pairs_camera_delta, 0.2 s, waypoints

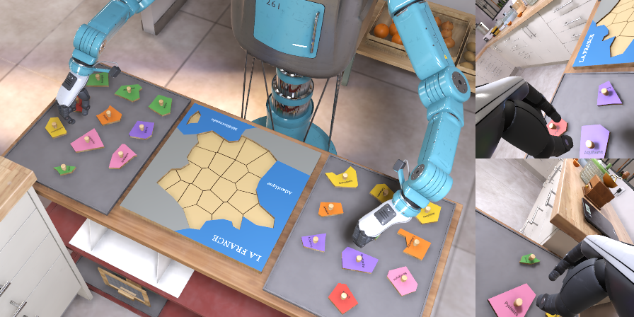R -437 -117 1486, -1 58 82, -69 58 -42, 14, tips 15 26 125, 15 67 125, 6 43 74. L 304 189 1279, -1 58 82, 88 -38 28, 14, tips 16 -26 124, 16 -66 125, 6 -43 74. Base. Camera 1281, 1 -58 -81

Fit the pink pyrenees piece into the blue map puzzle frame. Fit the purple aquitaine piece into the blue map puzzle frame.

R: position x=+0 y=+13 z=+19 rotation rx=+0.0 ry=+0.0 rz=+0.1 grip=-1 thumb thumb_x=+0 thumb_y=+0 thumb_z=+0 index index_x=+0 index_y=+0 index_z=+0 middle middle_x=+0 middle_y=+0 middle_z=+0 | L: position x=+0 y=+13 z=+19 rotation rx=-0.1 ry=+0.0 rz=+0.0 grip=+1 thumb thumb_x=+0 thumb_y=-1 thumb_z=+0 index index_x=-1 index_y=-1 index_z=+0 middle middle_x=+0 middle_y=-1 middle_z=+0
